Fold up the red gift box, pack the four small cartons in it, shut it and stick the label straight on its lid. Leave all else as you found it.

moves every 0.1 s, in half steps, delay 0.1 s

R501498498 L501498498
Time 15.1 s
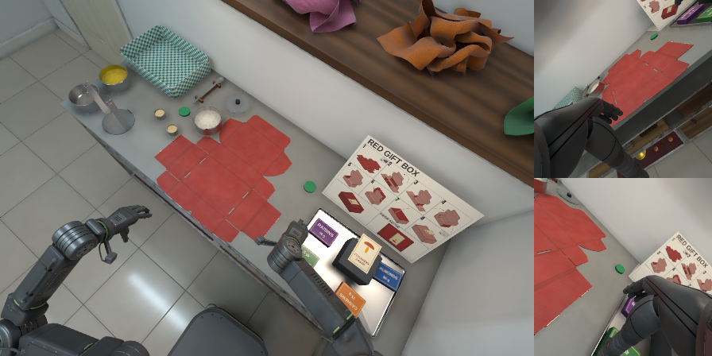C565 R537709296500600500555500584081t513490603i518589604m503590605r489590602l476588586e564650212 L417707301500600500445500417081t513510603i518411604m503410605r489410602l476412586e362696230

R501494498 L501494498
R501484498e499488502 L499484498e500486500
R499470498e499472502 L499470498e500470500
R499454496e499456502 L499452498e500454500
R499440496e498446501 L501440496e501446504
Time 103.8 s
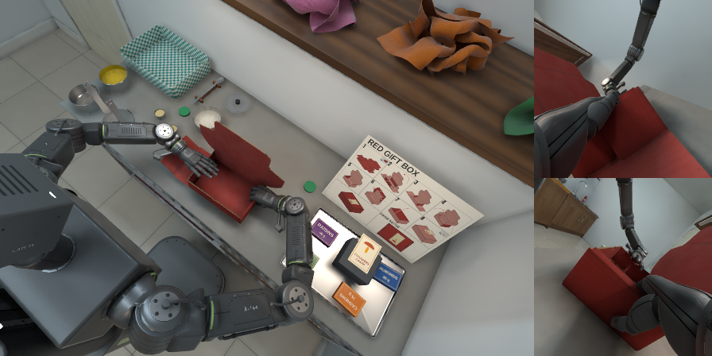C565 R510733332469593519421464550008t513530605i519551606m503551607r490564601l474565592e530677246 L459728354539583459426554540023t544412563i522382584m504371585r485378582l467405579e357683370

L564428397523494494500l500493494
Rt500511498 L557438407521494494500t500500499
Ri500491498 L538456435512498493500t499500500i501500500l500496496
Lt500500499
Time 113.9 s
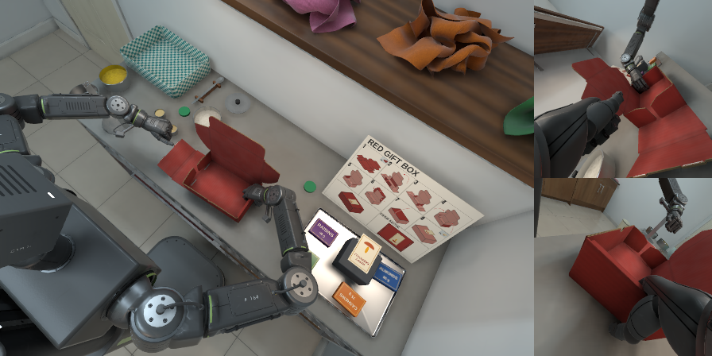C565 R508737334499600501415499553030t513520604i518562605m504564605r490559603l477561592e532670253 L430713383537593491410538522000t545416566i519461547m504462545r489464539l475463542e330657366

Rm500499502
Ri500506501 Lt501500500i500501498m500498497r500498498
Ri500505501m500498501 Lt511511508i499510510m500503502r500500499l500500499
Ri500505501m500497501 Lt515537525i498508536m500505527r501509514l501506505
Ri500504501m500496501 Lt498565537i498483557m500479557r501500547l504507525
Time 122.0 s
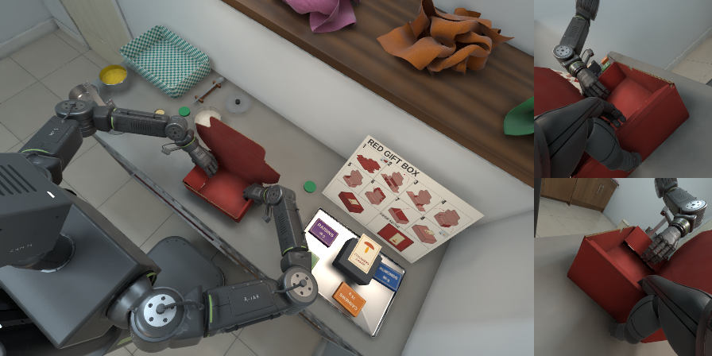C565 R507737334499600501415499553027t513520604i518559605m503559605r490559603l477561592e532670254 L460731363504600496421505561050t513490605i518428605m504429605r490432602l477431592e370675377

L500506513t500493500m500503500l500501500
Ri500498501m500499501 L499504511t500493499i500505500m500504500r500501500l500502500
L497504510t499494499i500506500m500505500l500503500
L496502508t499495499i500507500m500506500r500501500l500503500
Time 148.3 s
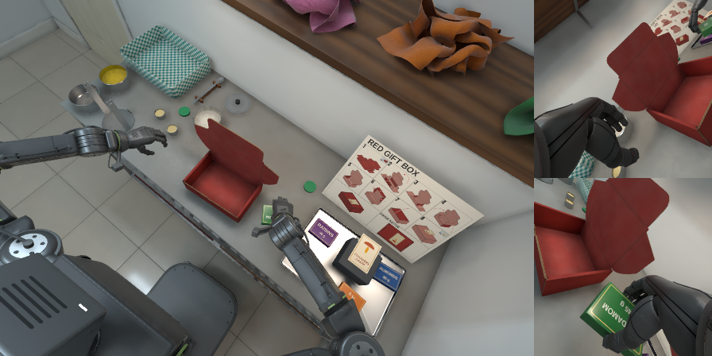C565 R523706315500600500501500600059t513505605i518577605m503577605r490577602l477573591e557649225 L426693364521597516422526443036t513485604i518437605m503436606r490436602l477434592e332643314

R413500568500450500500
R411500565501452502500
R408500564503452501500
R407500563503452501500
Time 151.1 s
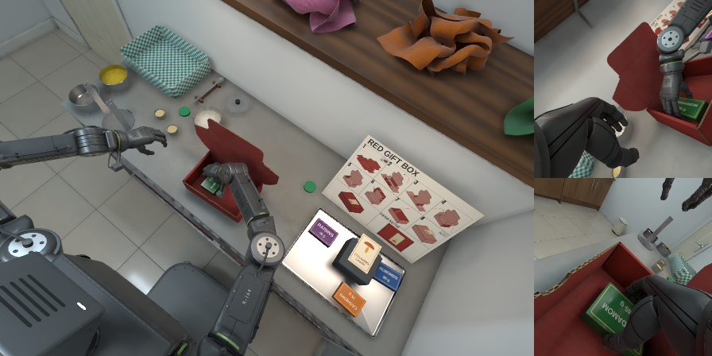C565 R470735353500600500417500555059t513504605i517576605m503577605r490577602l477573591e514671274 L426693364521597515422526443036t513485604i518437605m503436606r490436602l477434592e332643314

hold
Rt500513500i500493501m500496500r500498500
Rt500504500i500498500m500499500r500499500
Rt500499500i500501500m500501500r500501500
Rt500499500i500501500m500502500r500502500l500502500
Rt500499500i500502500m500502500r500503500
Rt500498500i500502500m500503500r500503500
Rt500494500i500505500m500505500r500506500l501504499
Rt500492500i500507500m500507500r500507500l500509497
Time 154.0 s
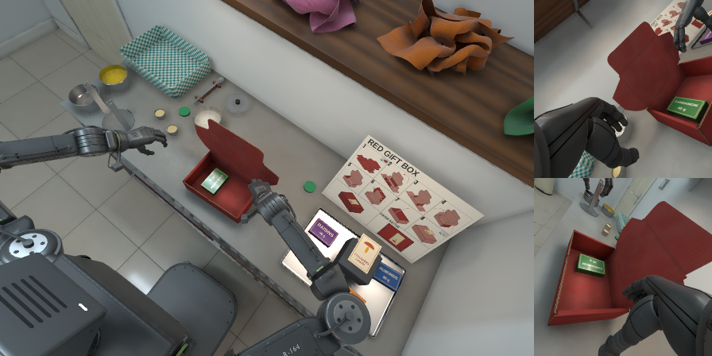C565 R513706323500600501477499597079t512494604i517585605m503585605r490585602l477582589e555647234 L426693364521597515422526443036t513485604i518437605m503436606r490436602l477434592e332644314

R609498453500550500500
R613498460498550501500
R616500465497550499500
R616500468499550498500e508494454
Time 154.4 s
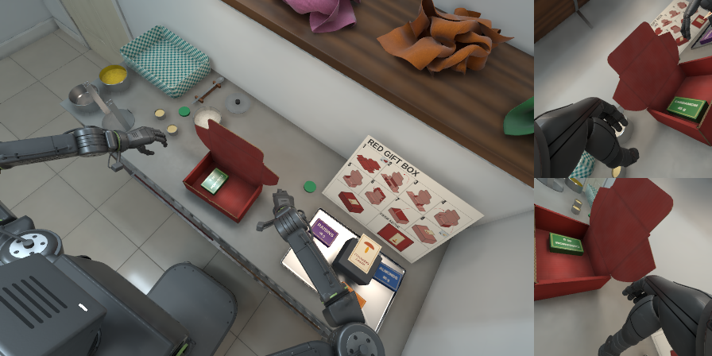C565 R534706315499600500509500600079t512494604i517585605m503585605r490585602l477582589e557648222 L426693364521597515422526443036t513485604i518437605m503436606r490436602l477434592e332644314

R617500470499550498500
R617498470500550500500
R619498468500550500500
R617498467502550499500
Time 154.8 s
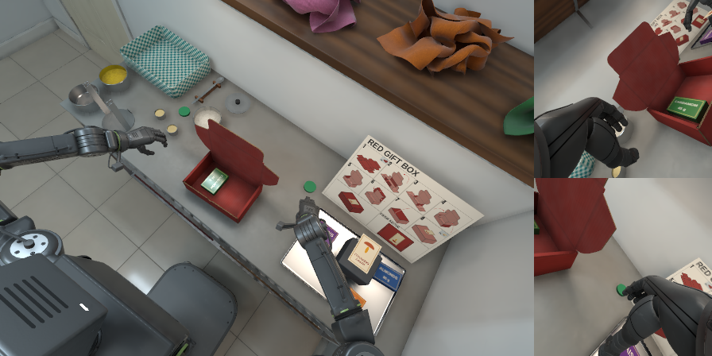C565 R551706311499600500534500594079t512494604i517585605m503585605r490585602l477582589e558647215 L426693364521597515422526443036t513485604i518437605m503436606r490436602l477434592e332644314

R615504466501548497500
R602524470499544498500e499508488
R584546475499536498500e499512498
R552544484e499510506
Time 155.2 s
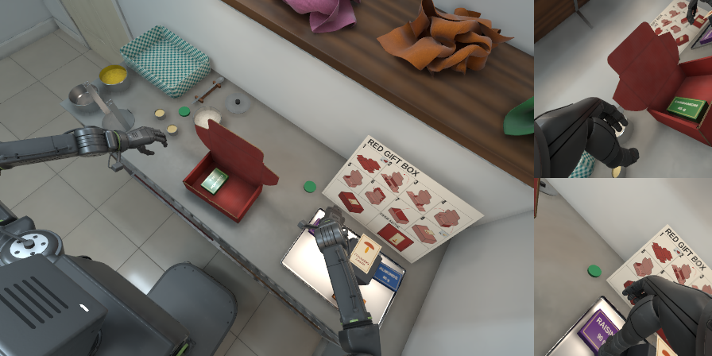C565 R570708306500600500558500581079t512494604i517585605m503585605r490585602l477582589e558648212 L426693364521597516422526443036t513485604i518437605m503436606r490436602l477434592e332643314

R525528490
R507508496502504499500
R499500498
hold
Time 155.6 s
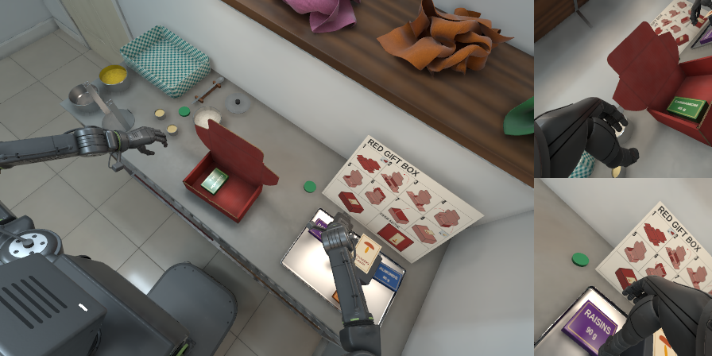C565 R575713304500600500564500577079t512494604i517585605m503585605r490585602l477582589e558649213 L426693364521597515422526443036t513485604i518437605m503436606r490436602l477434592e332643314

hold
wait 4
R497500499
hold
hold
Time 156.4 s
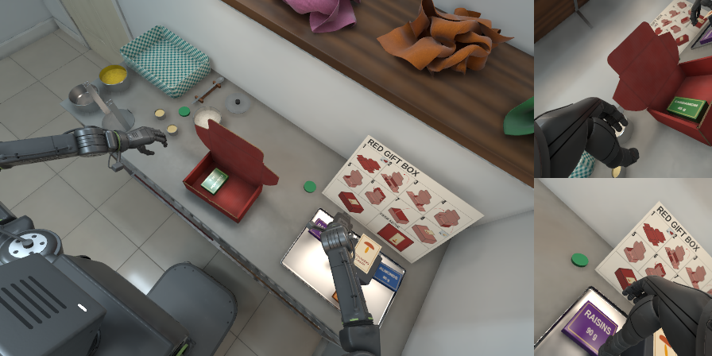C565 R575713305500600500564500577079t512494604i517585605m503585605r490585602l477582589e558649213 L426693364521597515422526443036t513485604i518437605m503436606r490436602l477434592e332643314

hold
R499536498t500498500i500501500m500501500r500502500l499504498
R496574498
R496600498
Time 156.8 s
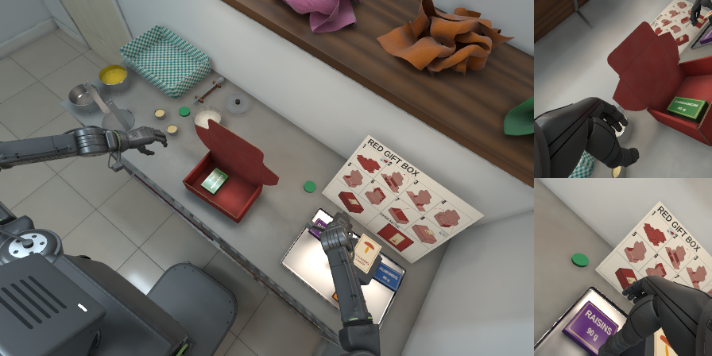C565 R575718305500600500564500577081t512492604i517586605m503586606r490587602l477584588e558652214 L426693364521597516422526443036t513485604i518437605m503436606r490436602l477434592e332643314

R496600498
R498582497500500500500
R498562497
R499536498
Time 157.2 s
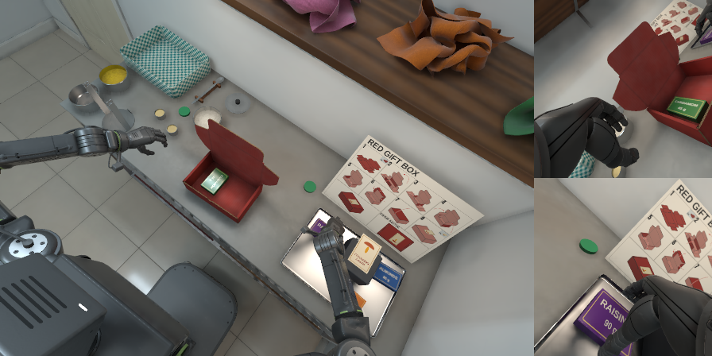C565 R574731305500600500564500577081t512492604i517586605m503586606r490587602l477585587e557658217 L427693364521597515422526443036t513485604i518437605m503436606r490436602l477434592e332643314

hold
hold
hold
hold
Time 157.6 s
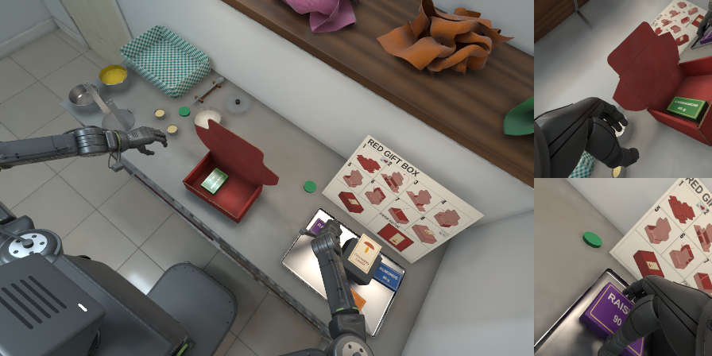C565 R574735305500600500564500577081t512492604i517586605m503586606r490587602l476585587e557659218 L426693364521597515422526443036t513485604i518437605m503436606r490436602l477434592e332643314

Rt500504501i500495500m500496500r500496500l500496502
hold
Ri500495500m500496500r500496500l500496502
Ri500496500m500496500r500496500l500495502
Ri500495500m500495500r500496500l500495502
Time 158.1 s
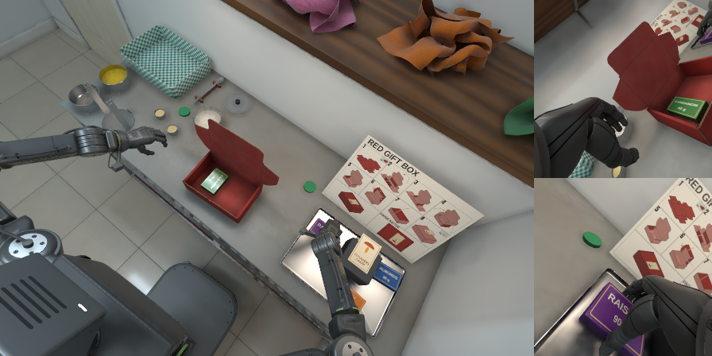C565 R574735305500600500564500577073t512496605i517580605m503582605r490583602l477580590e557659218 L426693364521597515422526443036t513485604i518437605m503436606r490436602l477434592e332643314

Rt500501500i500495500r500496500
Rt500502500i500495500m500495500r500496500l500495501
Rt500502499i500495500m500495500r500496500l500494501
Rt500503500i500495500m500495500r500496500l500495500
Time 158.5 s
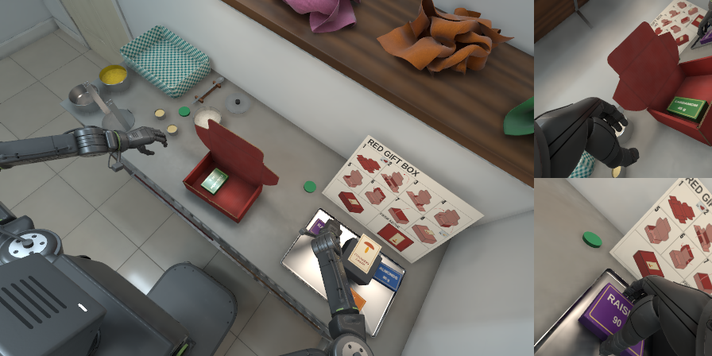C565 R574735305500600500564500577065t512498605i517574605m503576605r490577602l477573592e557659218 L426693364521597515422526443036t513485604i518437605m503436606r490436602l477434592e332643314

Rt500501500i501500500m500495500r500495500l500496500
Rt500498500m500495500r500495500l500496500
Rt500501500i500499500m501500500r500495500l500499500
Rt500508501i500496500m500500499r500495500
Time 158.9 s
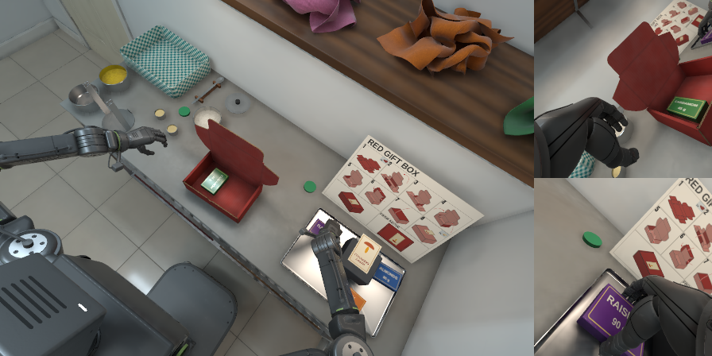C565 R574735305500600500564500577065t513496604i518574605m503572606r490572602l477569592e557659218 L426693364521597515422526443036t513485604i518437605m503436606r490436602l477434592e332643314

Rt500516501i499493500m500499499
Rt500518501i500492500m500496499r500498500
Rt500516501
Ri500491500m500495500r500497500l500499500
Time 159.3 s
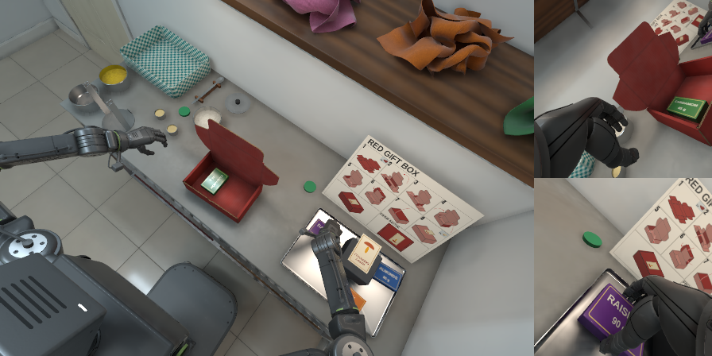C565 R574735305500600500564500577060t514499605i518572605m503572605r490571602l477569592e557659218 L426693364521597515422526443036t513485604i518437605m503436606r490436602l477434592e332643314

hold
R499490498t499515501
R499476498e503482498
R499448498
R499416498
R499392498
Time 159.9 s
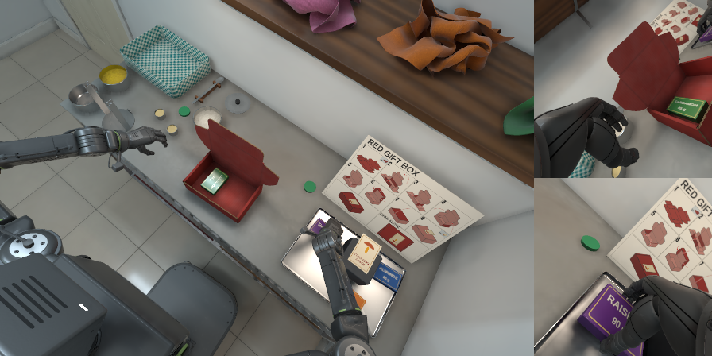C565 R574728305500600500564500577060t513499605i518572606m503572605r490571602l477569592e557656216 L427693364521597515422526443036t513485604i518437605m503436606r490436602l477434592e332643314

R499380498
R499396498
R499434498
hold
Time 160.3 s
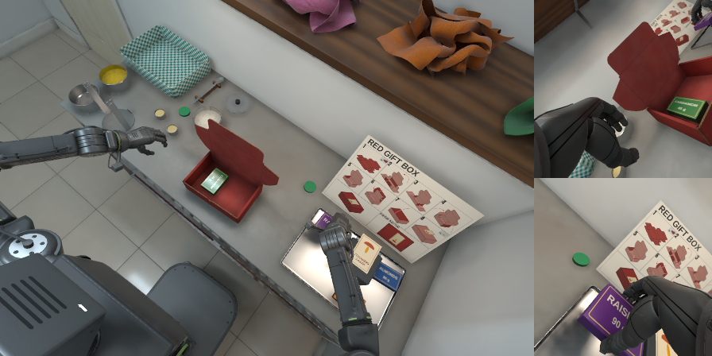C565 R574711305500600500564500577060t513499605i518572606m503572605r490571602l477569592e558649212 L426693364521597515422526443036t513485604i518437605m503436606r490436602l477434592e332643314

hold
Rt498515500
hold
R494494499500498500500
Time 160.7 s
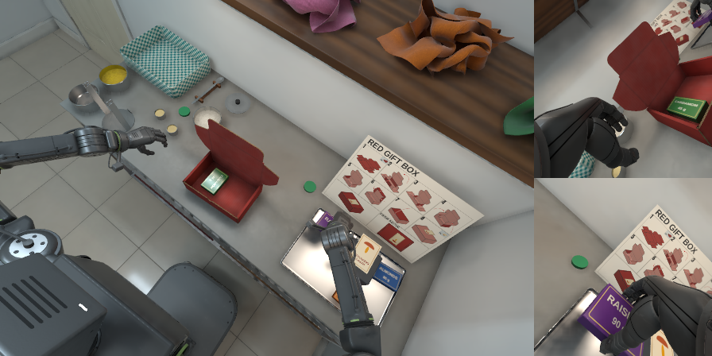C565 R574710305500600500564500577060t512499605i518572606m503572605r490572602l477569592e558649212 L427693364521597515422526443036t513485604i518437605m503436606r490436602l477434592e332643314

R476482504500488500500
R452468511500476500500e501482502
R429470516500464500500
R414482519500456500500
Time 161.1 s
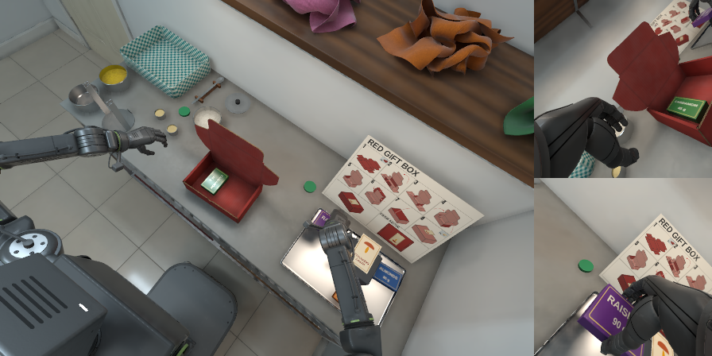C565 R566706307500600500552500585060t512499605i518571606m503572605r490572602l477569592e558647212 L426693364521597515422526443036t513485604i518437605m503436606r490436602l477434592e332643314

R408492521500452500500
R408498521500450500500
R408498521500450500500
R408498521500450500500
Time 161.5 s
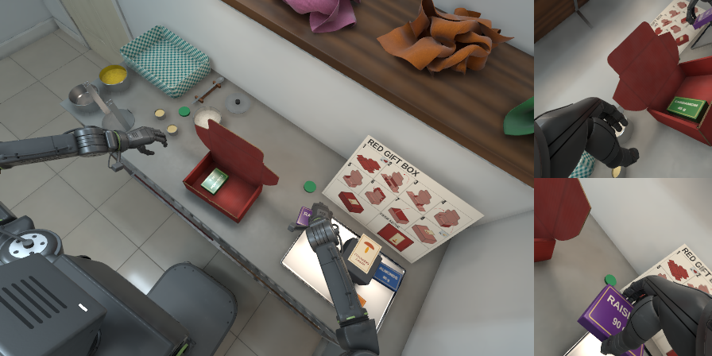C565 R551706311501600500526500597060t512499605i518571606m503572605r490572602l477569592e558647215 L426693364521597515422526443036t513485604i518437605m503436606r490436602l477434592e332643314

R405498520501450502500t500515501e498494533
R407498519501452502500
R407498519500452500500
R409498518500452500500
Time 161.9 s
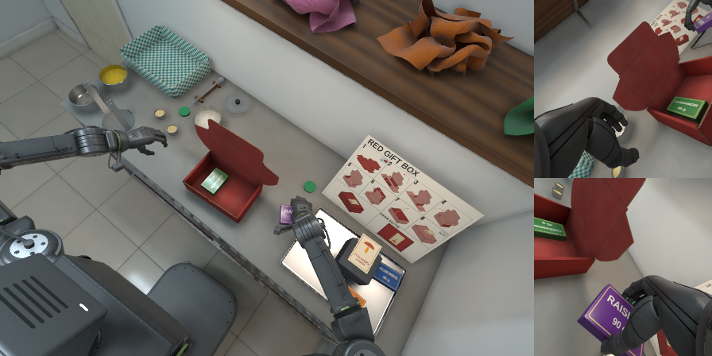C565 R536706314501600500498500600060t512499605i518571606m503572605r490572602l477569592e558646220 L426693364521597515422526443036t513485604i518437605m503436606r490436602l477434592e332644314

R407500519498450501500
R408500521499450503500
R410500527501450502500
R414500534501452502500
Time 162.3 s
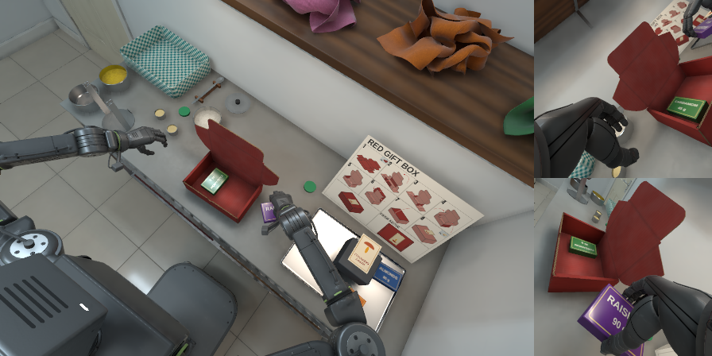C565 R522706318500600500473500596060t512499605i518571606m503572605r490572602l477569592e556647228 L426693364521597515422526443036t513485604i518437605m503436606r490436602l477434592e332644314

R419500540500452500500e477506573
R420500546500452500500e471506579
R421500551500450500500t501515501e467510580
R422502552501450502500e461518582
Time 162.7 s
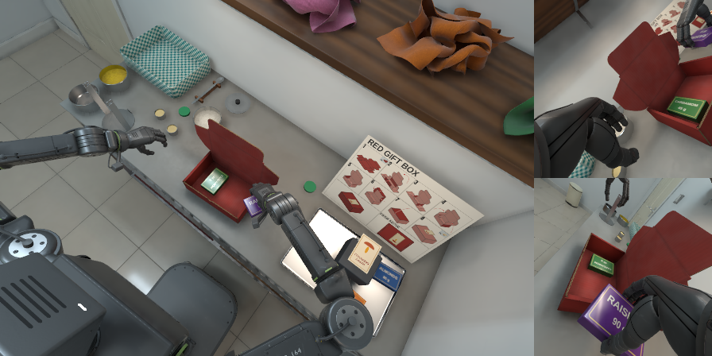C565 R507707327500600499444501583060t513499605i518571606m503572605r490572602l477569592e552648241 L426693364521597515422526443036t513485604i518437605m503436606r490436602l477434592e332643314

R422500552501450502500e455520583
R424504551501452502500
R427518549502454499500
R434538545502458499500
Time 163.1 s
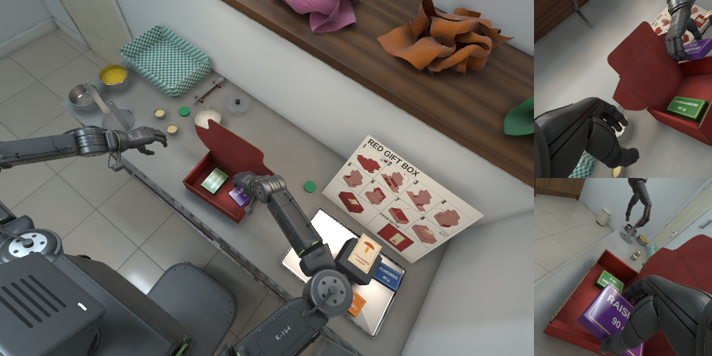C565 R496708335500600499425501566060t513499605i518572606m503572605r490571603l477569592e544652254 L426693364521597515422526443036t513485604i518437605m503436606r490436602l477434592e332643314

R454568531503470501500
R474592515501484502500
R492606503e472558512
R498608497
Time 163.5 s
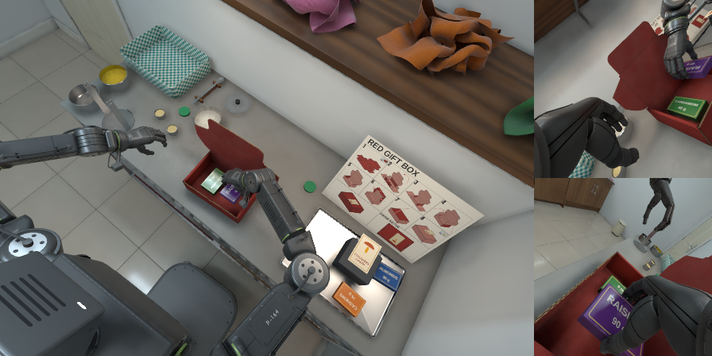C565 R490724339500600499417500555060t513499605i518572606m503572605r490571603l477569592e537662261 L426693364521597515422526443036t513485604i518437605m503436606r490436602l477434592e332643314

R501588497
R499564496
R501534497
hold
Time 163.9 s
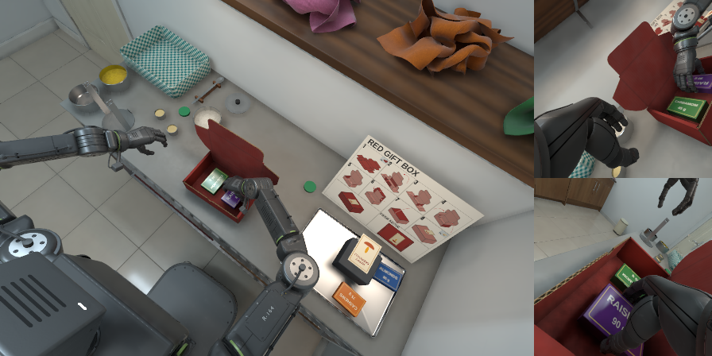C565 R489734339500600499417500556060t513499605i518572606m503572605r490571603l477569592e533669261 L426693364521597515422526443036t513485604i518437605m503436606r490436602l477434592e332643314

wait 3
Rt499515500
hold
R502496496
hold
hold
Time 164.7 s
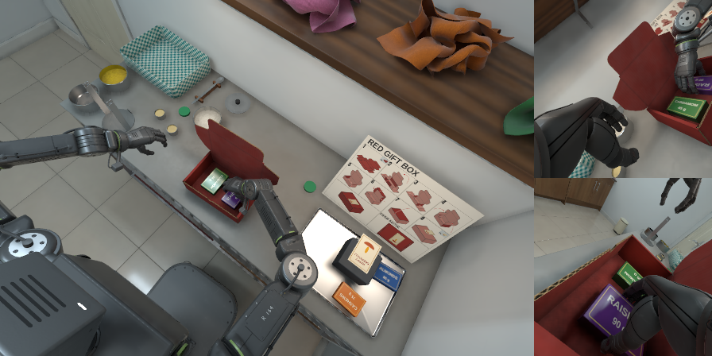C565 R490734339500600500417500556060t513499604i518572606m503572605r490571603l477569592e533669261 L426693364521597515422526443036t513485604i518437605m503436606r490436602l477434592e332643314

R501498497
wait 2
Rt499508501i500496500m500498500r500498500
Rt501500500i500499500m500499500r500499500
Rt500499500i500501500m500501500r500501500l500501500
Rt500499500i500502500m500502500r500502500l500502500
Rt499499500i500503500m500503500r500503500l500503500
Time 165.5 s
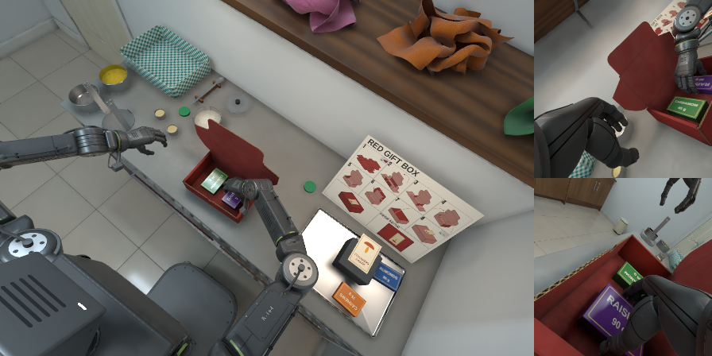C565 R490734339500600500417500556064t513497604i518573606m503573605r490572603l477569592e533669261 L426693364521597515422526443036t513485604i518437605m503436606r490436602l477434592e332643314

Rt500498500i500503500m500503500r500504500l500504500
Rt500493499i500509500m500512500r500512500l500509498
Rt500495499i500509500l500511497
Rt500498500i500508500
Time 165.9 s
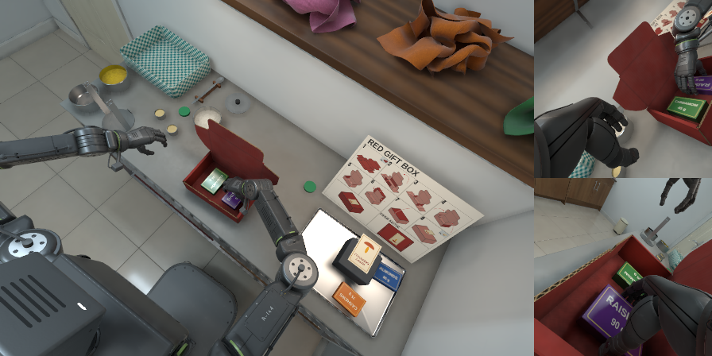C565 R490734339500600500417500556080t513491603i518583606m503584606r489584603l476580590e534669261 L426693364521597515422526443036t513485604i518437605m503436606r490436602l477434592e332643314

Rt500502501l500506498
R501476497l500503498
R501432497
R501390497e525438498
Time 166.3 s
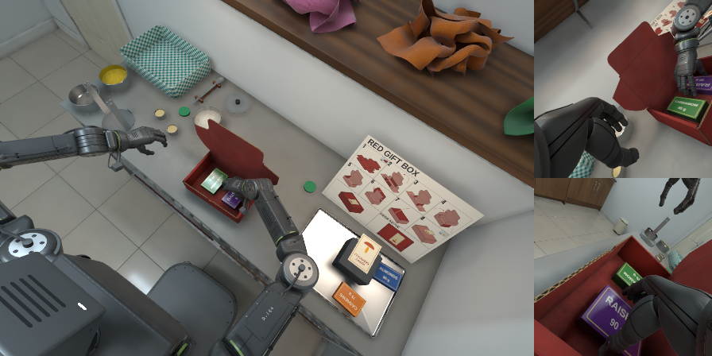C565 R490731339500600500417500556080t513493604i518585606m503585605r489585603l477582589e535667261 L426693364521597515422526443036t513485604i518437605m503436606r490436602l477434592e332643314

R502368496e527426497
R516374484500506500500e533430485
R543398467500518500500e549438455
R571430445500530500500e561450430
